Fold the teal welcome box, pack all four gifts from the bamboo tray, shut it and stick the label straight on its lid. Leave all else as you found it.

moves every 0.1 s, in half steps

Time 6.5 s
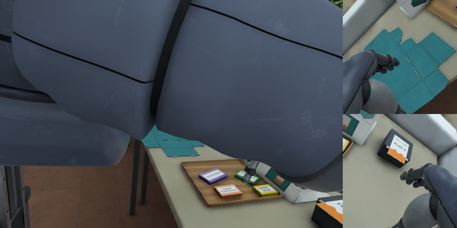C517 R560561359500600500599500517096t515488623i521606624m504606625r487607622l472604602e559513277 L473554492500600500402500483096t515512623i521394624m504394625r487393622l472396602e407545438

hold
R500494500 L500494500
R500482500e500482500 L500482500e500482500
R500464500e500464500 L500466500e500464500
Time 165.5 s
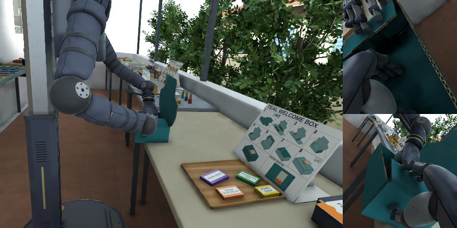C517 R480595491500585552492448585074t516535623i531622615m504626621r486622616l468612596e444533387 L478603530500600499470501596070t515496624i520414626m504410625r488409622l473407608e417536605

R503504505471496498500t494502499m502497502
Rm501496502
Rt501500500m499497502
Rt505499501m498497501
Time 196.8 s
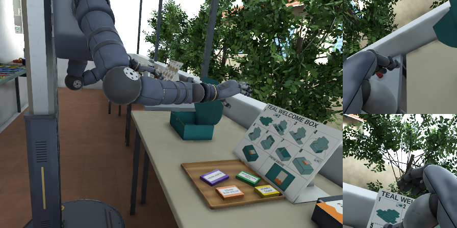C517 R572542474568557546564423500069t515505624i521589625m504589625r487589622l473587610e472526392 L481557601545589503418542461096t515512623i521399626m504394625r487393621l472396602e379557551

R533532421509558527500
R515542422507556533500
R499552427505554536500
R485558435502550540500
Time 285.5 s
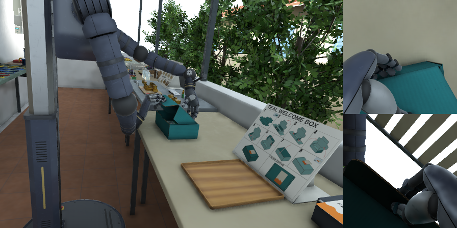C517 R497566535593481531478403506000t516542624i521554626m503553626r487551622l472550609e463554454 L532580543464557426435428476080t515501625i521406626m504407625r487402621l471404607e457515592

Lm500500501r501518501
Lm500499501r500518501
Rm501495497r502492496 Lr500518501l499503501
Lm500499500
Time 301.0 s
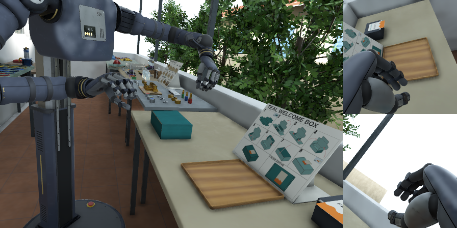C517 R471540408574547452539412474025t515527625i521567625m504567625r487567622l472569609e371533377 L534536485471594483449500586010t515465625i521441625m504441625r488440622l473438609e504484587

B500500414
B500500416
B500500417
B500500419
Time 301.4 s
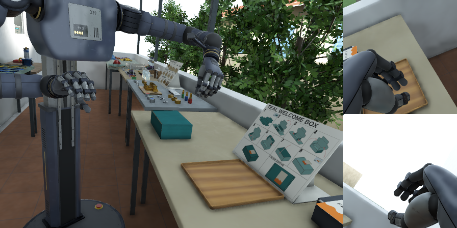C517 R447539393560547435531412465025t515527625i521567625m504567625r487567622l472569609e343533388 L528536451467594490472500596010t515465625i521441625m504441625r488440622l473438609e524484558

B500500422
B500500426
B500500430
B500500434
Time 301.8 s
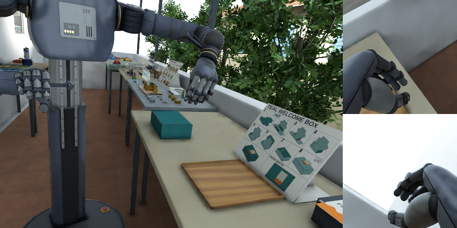C517 R424539385544547423523412459025t515527625i521567625m504567625r487567622l472569609e321533403 L515536424466594498494500600010t515465625i521441625m504441625r488440622l473438609e536484528

L501500502 B500500438
B500500443
L501500502 B500500448
B500500454
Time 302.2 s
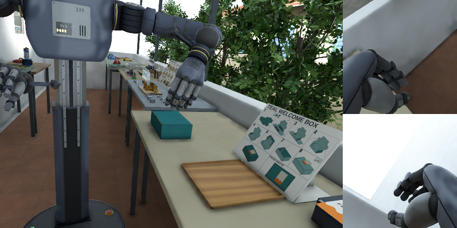C517 R404539382530547417515412456025t515527625i521567625m504567625r487567622l472569609e307533418 L501536405466594504512500599010t515465625i521441625m504441625r488440622l473438609e540484504

B500500459
L501500502 B500500466
B500500472
R503500501 B500500479
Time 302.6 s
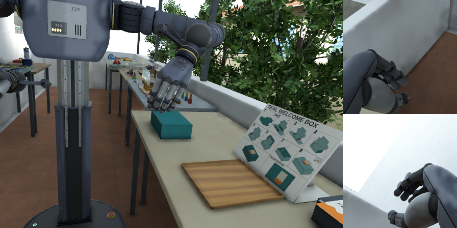C517 R392539382521547414511412455025t515527625i521567625m504567625r487567622l472569609e299533428 L492536395467594507522500598010t515465625i521441625m504441625r488440622l473438609e540484490

L501500502 B500500485
B500500492
L501500502 B503500497
B510500500
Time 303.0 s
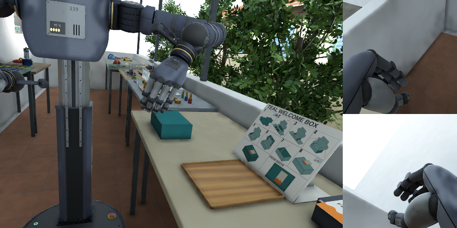C517 R390539383518547413509412454025t515527625i521567625m504567625r487567622l472569609e298533431 L489536392467594508525500597010t515465625i521441625m504441625r488440622l473438609e540484485

R501500497 B521500500
B533500499
B543500499
B552500499
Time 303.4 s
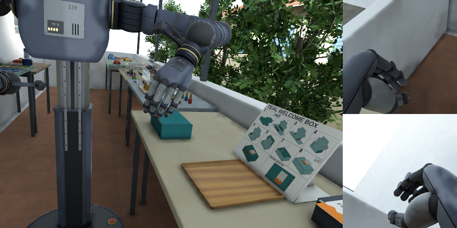C517 R393539370518546413509411455025t515527625i521567625m504567625r487567622l472569609e301533419 L492536380467594508525500597010t515465625i521441625m504441625r488440622l473438609e543484473

B559500499
B563500498
B566500498
B567500498
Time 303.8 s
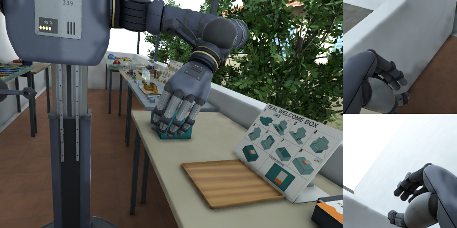C517 R400539344517547413509411454025t515527625i521567625m504567625r487567622l472569609e308533394 L499536354467594508525500597010t515465625i521441625m504441625r488440622l473438609e550484447

B565500499
B560500499
B554500499
B547500499
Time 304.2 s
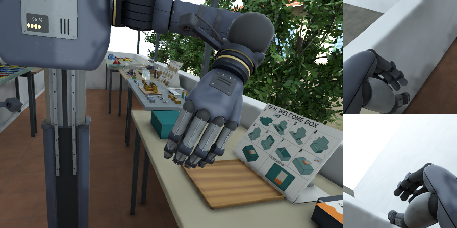C517 R406540318517547413509412454025t515527625i521567625m504567625r487567622l472569609e314533369 L506536327467594509526500597010t515465625i521441625m504441625r488440622l473438609e557484421

B537500499
B526500500
B514500500
B504500502
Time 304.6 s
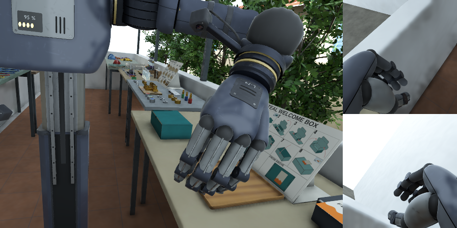C517 R409540307517547413509412454025t515527625i521567625m504567625r487567622l472569609e317533357 L508536316467594509526500597010t515465625i521441625m504441625r488440622l473438609e560484409

B499500506
B499500513
B500500521
L503502498 B500500528
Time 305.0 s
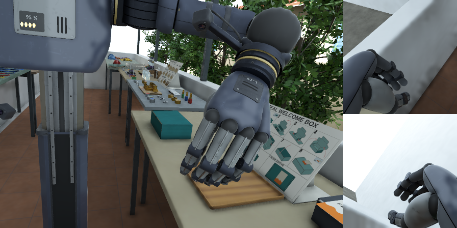C517 R411539308519546414510411455025t515527625i521567625m504567625r487567622l472569609e319533354 L510536319467594508524500597010t515465625i521441625m504441625r488440622l473438609e560484414

R503500498 B500500533
B500500539
R500498504 B500500545
L501498502500498500500 B500500550
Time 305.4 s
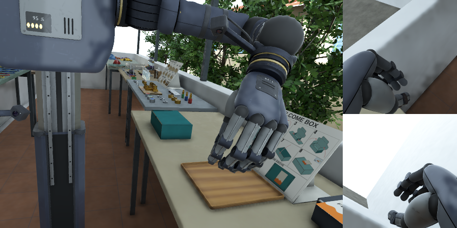C517 R425539308530547417515411456025t515527625i521567625m504567625r487567622l472569609e328533343 L522536331466594504512500599010t515465625i521441625m504441625r488440622l473438609e560484430

B500500555
B500500561
R502500499 B500500566
L499500503 B500500570
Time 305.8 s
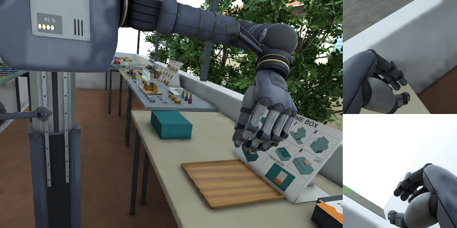C517 R442539309542547422522412459025t515527625i521567625m504567625r487567622l472569609e342534328 L535536347466594498495500600010t515465625i521441625m504441625r488440622l473438609e556484455

B500500573
B500500576
B500500579
B500500582
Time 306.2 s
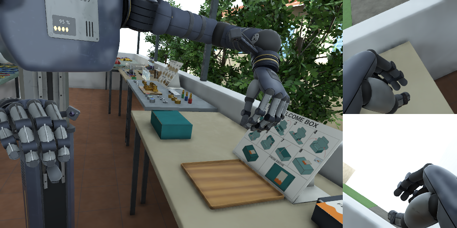C517 R469539319560547435532412466025t515527625i521567625m504567625r487567622l472569609e365534313 L549536378467594490471500596010t515465625i521441625m504441625r488440622l473438609e544484485

B500500584
B500500585
B500500586
B500500587
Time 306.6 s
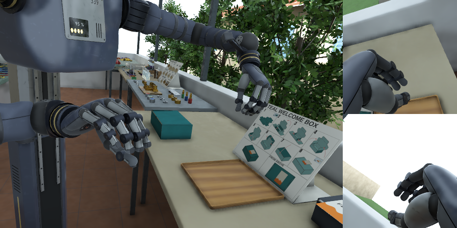C517 R492539334574547452539412475025t515527625i521567625m504567625r487567622l472569609e393534303 L555536412471594482448500585010t515465625i521441625m504441625r488440622l473438609e523484514

B500500587
B500500586
B500500584
B500500582
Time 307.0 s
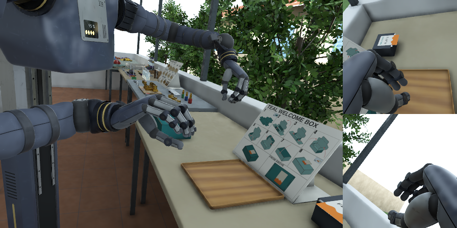C517 R511539356584547472544412485025t515527625i521567625m504567625r487567622l472569609e423534300 L552536447476594475428500569010t515465625i521441625m504441625r488440622l473438609e496484537

B500500580
B500500578
B500500574
B500500570
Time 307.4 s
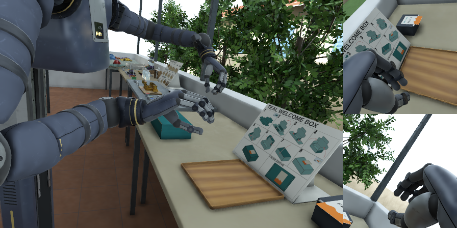C517 R523539378588547493546412496025t515527625i521567625m504567625r487567622l472569609e450534304 L542536476483594471414500551010t515465625i521441625m504441625r488440622l473438609e466484552

B500501566
B500501561
B500501556
B500501551
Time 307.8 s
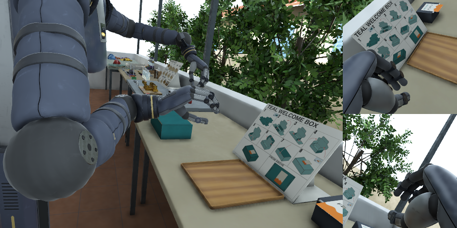C517 R529539398588547509546412505025t515527625i521567625m504567625r487567622l472569609e471534312 L529536498489594468406500534010t515465625i521441625m504441625r488440622l473438609e441484558

B500501545
B500501539
R499500498 B500501533
L501500497 B500501527
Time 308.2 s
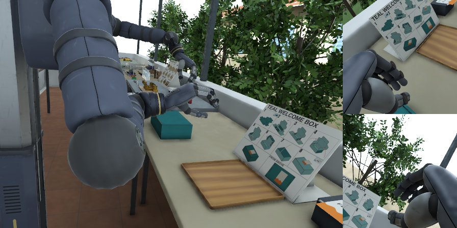C517 R530539412586547520545412510025t515527625i521567625m504567625r487567622l472569609e484534319 L518536511493594467402500522010t515465625i521441625m504441625r488440622l473438609e424484559

B500501520
B499501514
R501500497 L502500499500502500500 B499501507
hold
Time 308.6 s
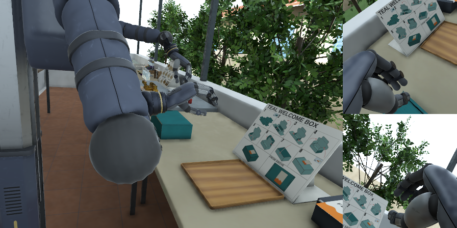C517 R531539416585547523545412512025t515527625i521567625m504567625r487567622l472569609e488533321 L514536515494594466402500518010t515465625i521441625m504441625r488440622l473438609e417484559

hold
hold
R500502500 B500500500
R500508500e500508500 L500508500e500508500
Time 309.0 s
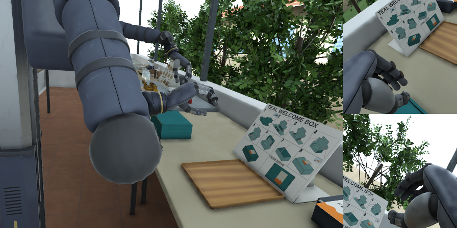C517 R531540416585547524545412512025t515527625i521567625m504567625r487567622l472569609e488533321 L514536515494594466402500518010t515465625i521441625m504441625r488440622l473438609e417484559

R500522500e500522500 L500522500e500522500
R500536500e500536500 L500538500e500536500
R500548500e498544501 L500548500e500544500
R500554500e498546501 L500554500e500546500
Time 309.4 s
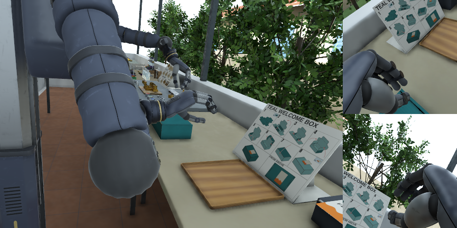C517 R531547416585547524545412512025t515527625i521567625m504567625r487567622l472569609e488540321 L514543515494594466402500518010t515465625i521441625m504441625r488440622l473438609e418491559

R500548500e498544501 L500548500e500544500
R500540500e500542500 L500540500e500542500
R500540500e500542500 L500540500e500542500
R500542500e500542500 L500542500e500542500
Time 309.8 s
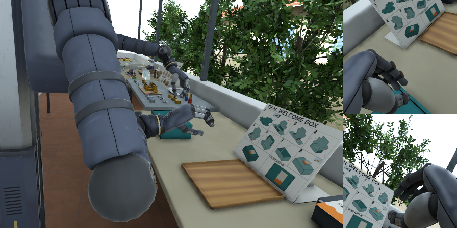C517 R531556416585547524545412512025t515527625i521567625m504567625r487567622l472569609e487549321 L514552515494594466402500518010t515465625i521441625m504441625r488440622l473438609e418500559

R500542500e500542500 L500542500e500542500
R500542500e500542500 L500542500e500542500
R499540498e500542500 L499540498e500542500
R499536498e502542499 L499536498e498542501
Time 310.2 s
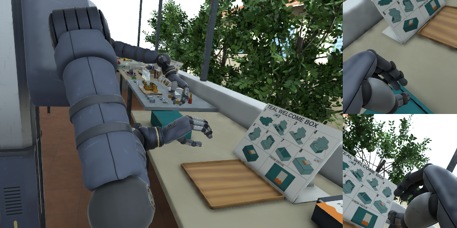C517 R531566416585547524545411512025t515527625i521567625m504567625r487567622l472569609e487558321 L514562515494594466402500518010t515465625i521441625m504441625r488440622l473438609e418509559

R500526500e503538501 L500526500e498538501
R500512500e503522501 L500512500
hold
hold
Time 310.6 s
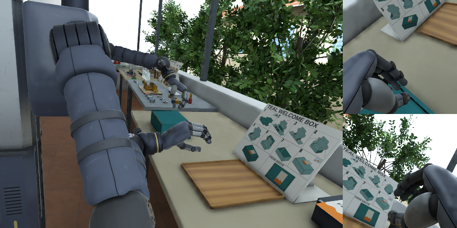C517 R531569416585547524545412512025t515527625i521567625m504567625r487567622l472569609e488564321 L514566515494594466402500518010t515465625i521441625m504441625r488440622l473438609e417514559

hold
hold
R542508469497498499500
R581514437496496498500
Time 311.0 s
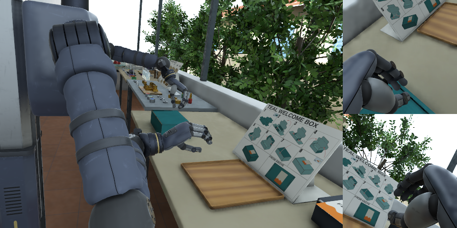C517 R533570414585547524545412513025t515527625i521567625m504567625r487567622l472569609e489561319 L514566515494594466402500518010t515465625i521441625m504441625r488440622l473438609e417514559

R601514419495496496500
R599514420495496496500
R597512421495498496500e513424458
R597512423495498496500
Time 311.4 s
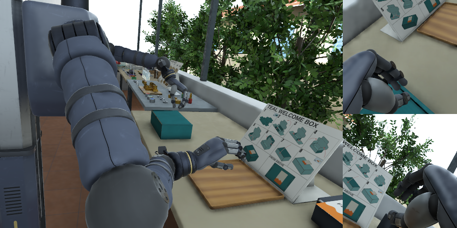C517 R555573397586545525541411518025t515527625i521567625m504567625r487567622l472569609e492543307 L514566514494594467402500518010t515465625i521441625m504441625r488440622l473438609e417514559

R598512422495496496500
R597514421495496496500 L500500500
R596514422495498496500
R594516427496498498500
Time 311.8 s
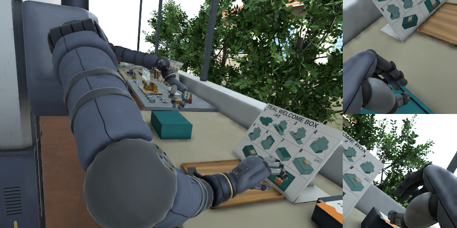C517 R576576380587543526538410522025t515527625i521567625m504567625r487567622l472569609e493535303 L514566514494594467402500518010t515465625i521441625m504441625r488440622l473438609e417514559

R587520443496498498500
R580524458
R571528471
R561528478
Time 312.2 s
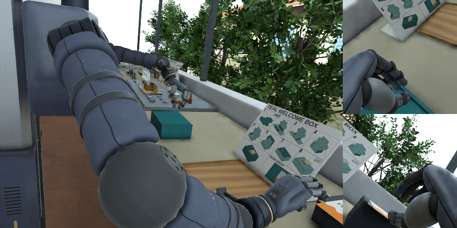C517 R594581370587542526537410524025t515527625i521567625m504567625r487567622l472569609e496537306 L514566515494594467402500518010t515465625i521441625m504441625r488440622l473438609e417514559

R535520489
R512506497
R500500500
hold
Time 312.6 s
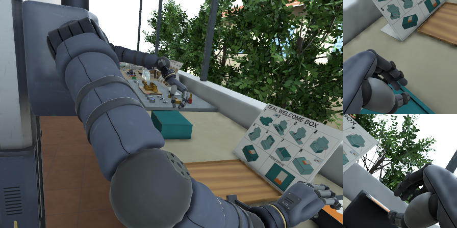C517 R598583369587542526537410523025t515527625i521567625m504567625r487567622l472569609e498540309 L514566515494594466402500518010t515465625i521441625m504441625r488440622l473438609e417514559

R501502502
R514506504e510504510
R527512507501500497500e520514523
R536516509
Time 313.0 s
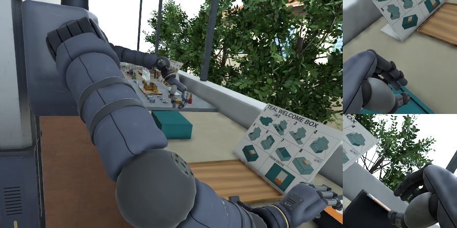C517 R601584369587541526536410523025t515527625i521567625m504567625r487567622l472569609e500541311 L514566515494594467402500518010t515465625i521441625m504441625r488440622l473438609e417514559

R536516509501500497500
R535516508501500497500
R532514507501500497500
R519510505
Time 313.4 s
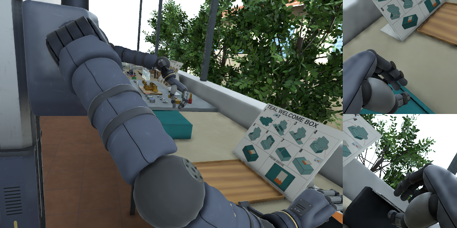C517 R609588371588540526534409523025t515527625i521567625m504567625r487567622l472569609e504546318 L514566515494594467402500518010t515465625i521441625m504441625r488440622l473438609e417514559

R508502502
hold
hold
Rt500505500i500497500m500496500r500495500l500496500
